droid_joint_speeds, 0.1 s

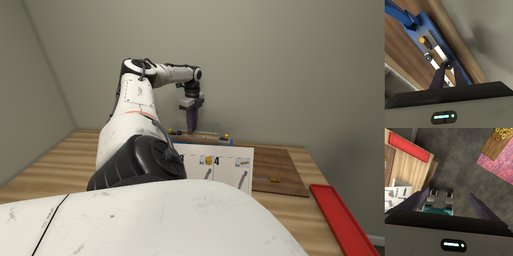R joints 127 15 -85 68 -60 115 -118, 435 -72 460, 0 0 -100, 0 -100 0, 128. L joints 43 101 -64 54 109 -79 -94, 213 779 126, 0 0 -100, 72 69 0, 25. Torso joints 395. Base. Head 80 32. Camera 86 88 566, 15 83 -53, 98 -18 0

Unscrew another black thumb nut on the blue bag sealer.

[0.00, 0.00, 0.00, 0.00, 0.00, 0.00, 0.00, 0.00, -0.10, 0.01, 0.05, 0.01, 0.05, 0.02, 2.12, 0.89, 0.000, 0.000, 0.000, 0.00, 0.00, 0.00]
